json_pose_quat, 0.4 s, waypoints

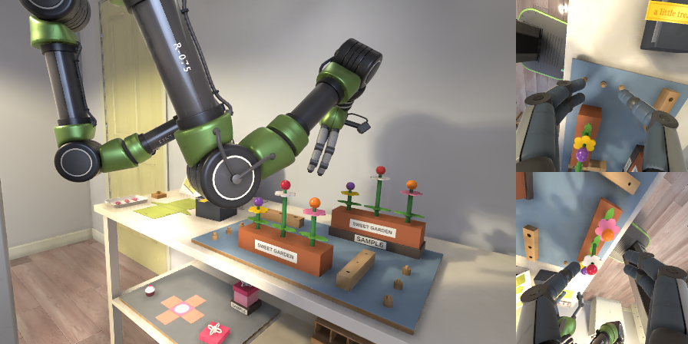R 496 -242 1024, -16 22 -96, -78 -63 -2, 63, tips 0 -40 146, 12 40 146, -12 39 147. L 448 79 925, -2 8 -100, 96 27 0, 47, tips 0 33 145, 12 -31 147, -12 -32 147. Camera -75 -640 1114, 68 71 -16, 72 -69 3
{"right": {"position": [0.496, -0.242, 1.024], "rotation": [0.068, -0.894, 0.426, 0.120], "gripper": 0.063, "thumb": [0.000, -0.040, 0.146], "index": [0.012, 0.040, 0.146], "middle": [-0.012, 0.039, 0.147]}, "left": {"position": [0.448, 0.079, 0.925], "rotation": [0.032, -0.604, -0.796, -0.023], "gripper": 0.047, "thumb": [0.000, 0.033, 0.145], "index": [0.012, -0.031, 0.147], "middle": [-0.012, -0.032, 0.147]}}

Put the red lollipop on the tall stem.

{"right": {"position": [0.499, -0.256, 1.027], "rotation": [0.062, -0.895, 0.426, 0.113], "gripper": 0.064, "middle": [-0.012, 0.040, 0.147]}, "left": {"rotation": [0.033, -0.604, -0.796, -0.032]}}
